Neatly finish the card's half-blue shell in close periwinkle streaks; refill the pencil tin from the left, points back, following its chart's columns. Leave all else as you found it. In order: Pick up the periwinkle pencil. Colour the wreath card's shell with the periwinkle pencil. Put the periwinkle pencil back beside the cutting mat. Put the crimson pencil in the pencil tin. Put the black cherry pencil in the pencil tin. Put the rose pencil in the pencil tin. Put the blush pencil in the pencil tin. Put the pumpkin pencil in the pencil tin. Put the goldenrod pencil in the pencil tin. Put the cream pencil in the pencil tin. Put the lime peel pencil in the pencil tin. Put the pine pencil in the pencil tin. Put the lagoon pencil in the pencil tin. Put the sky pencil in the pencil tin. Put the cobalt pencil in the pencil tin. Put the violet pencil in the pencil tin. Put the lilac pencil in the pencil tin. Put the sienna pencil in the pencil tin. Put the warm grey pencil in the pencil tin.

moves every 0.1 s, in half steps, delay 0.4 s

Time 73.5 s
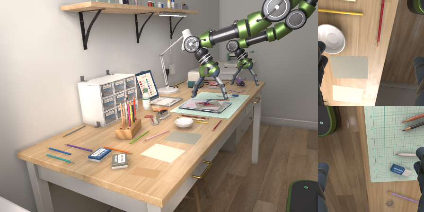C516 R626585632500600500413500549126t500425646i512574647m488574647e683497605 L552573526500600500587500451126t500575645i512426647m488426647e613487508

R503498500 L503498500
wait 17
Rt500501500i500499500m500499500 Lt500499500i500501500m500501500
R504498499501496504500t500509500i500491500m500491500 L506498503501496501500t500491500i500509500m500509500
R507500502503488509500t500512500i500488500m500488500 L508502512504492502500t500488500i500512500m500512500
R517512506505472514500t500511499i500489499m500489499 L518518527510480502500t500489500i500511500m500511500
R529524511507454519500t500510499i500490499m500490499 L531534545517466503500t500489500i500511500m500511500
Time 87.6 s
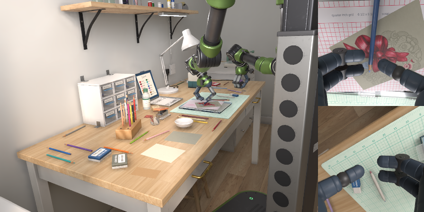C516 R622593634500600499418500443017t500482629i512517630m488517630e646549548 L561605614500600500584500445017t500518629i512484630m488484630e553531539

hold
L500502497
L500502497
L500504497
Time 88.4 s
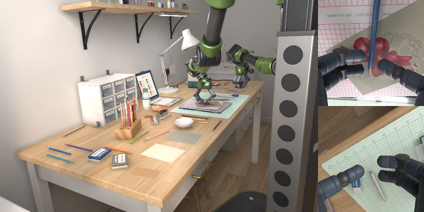C516 R622593634500600499418500443017t500482629i512517630m488517630e646549548 L562607614500600500584500445017t500518629i512484630m488484630e553531540

L499502499
L499502499
L500502497
L500502497
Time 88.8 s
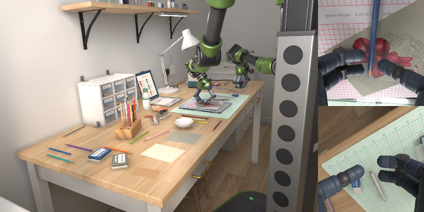C516 R622593634500600499418500443017t500482629i512517630m488517630e646549548 L562608614500600500584500445017t500518629i512484630m488484630e553530540

L500504497
hold
L500502497
L500504497
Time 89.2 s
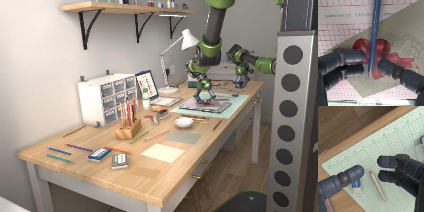C516 R622593634500600499418500443017t500482629i512517630m488517630e646549548 L561609614500600500584500445017t500518629i512484630m488484630e553530540

hold
L499498499
hold
Lt500501501
Lt500501501
hold
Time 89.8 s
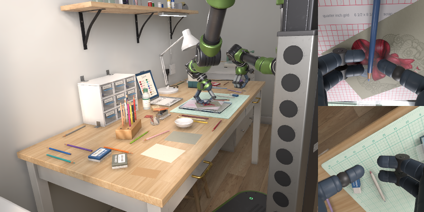C516 R622593634500600499418500443017t500482629i512517630m488517630e646549548 L562609614501600500584500445016t500517629i512484630m488484630e553530541

hold
L502498496t500500501
L502496496499500501500t500496501i500504500m500504500
Lt500495500i500505500m500505500
Lt500495500i500505500
Lt500494499i500505500m500505500
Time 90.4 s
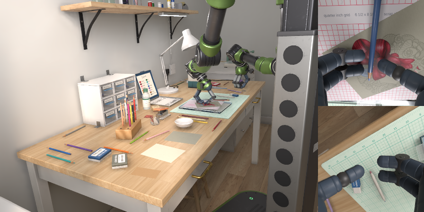C516 R622593634500600499418500443017t500482629i512517630m488517630e646549548 L561609614500600500584500445017t500518629i512484630m488484630e553530541

Lt500495500i500505500m500505500
Lt500495500i500505500m500505500
Lt500495500i500505500m500505500
L500500497t500498498i500502499m500502499
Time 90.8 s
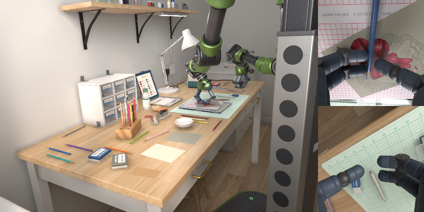C516 R622593634500600499418500443017t500482629i512517630m488517630e646549548 L562609614500600500584500445006t500512630i512489630m488489630e553530541

L500502497t500497497i500502498m500502498
hold
Lt500497499i500504498m500504498
hold
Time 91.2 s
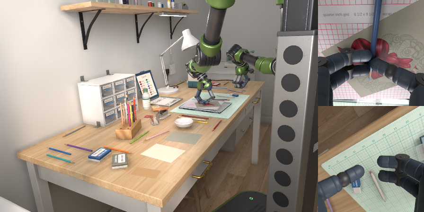C516 R622593634500600499418500443017t500482629i512517630m488517630e646549548 L562609614500600500584500445000t500508630i512492632m488492632e553530541

hold
L500498497
Lt500499500i500502499m500502499
L500498497t500501500i500499500m500499500
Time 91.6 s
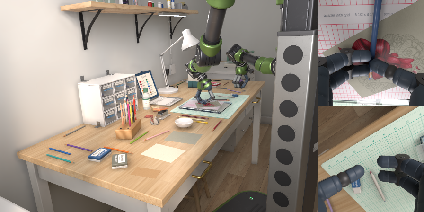C516 R622593634500600499418500443017t500482629i512517630m488517630e646549548 L562609614500600500584500445000t500507629i512492631m488492631e553530541

Lt500502500i500498500m500498500
L500498497t500503500i500496500m500496500
Lt500497499i500504498m500504498
hold
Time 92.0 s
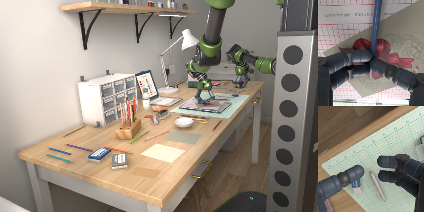C516 R622593634500600499418500443017t500482629i512517630m488517630e646549548 L562609614500600500584500445000t500508629i512492631m488492631e553530541

Lt500495498
L500502497
hold
Lt500496497i500504498m500504498
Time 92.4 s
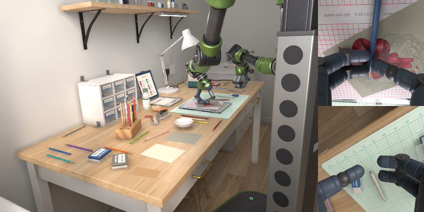C516 R622593634500600499418500443017t500482629i512517630m488517630e646549548 L562609614500600500584500445000t500508628i512492630m488492630e553530541

Lt500495497
hold
Lt500494497i500505498m500505498
hold
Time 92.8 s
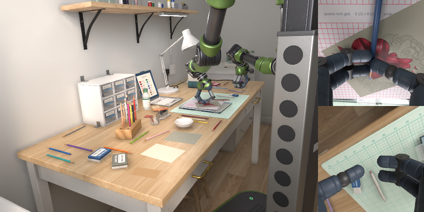C516 R622593634500600499418500443017t500482629i512517630m488517630e646549548 L562609614500600500584500445000t500508628i512492630m488492630e553530541

Lt500493496i500506497m500506497
hold
Lt500492495i500507496m500507496
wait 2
Lt500491494i500508496m500508496
hold
Lt500490493i500509495m500509495
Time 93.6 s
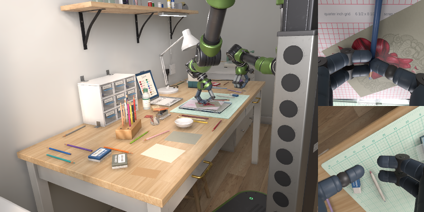C516 R622593634500600499418500443017t500482629i512517630m488517630e646549548 L562609614500600500584500445000t500508628i512492631m488492630e553530541

hold
Lt500489492i500510494
hold
Lt500488491m500510494
hold
Lt500487491i500511493m500511494
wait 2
L500498497
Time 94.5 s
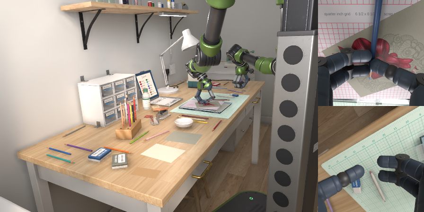C516 R622593634500600499418500443017t500482629i512517630m488517630e646549548 L562609614500600500584500445000t500508628i512492631m488492630e553530541

L500494497
L500490497
L500484497
L500476497
L500470497
L500476497
hold
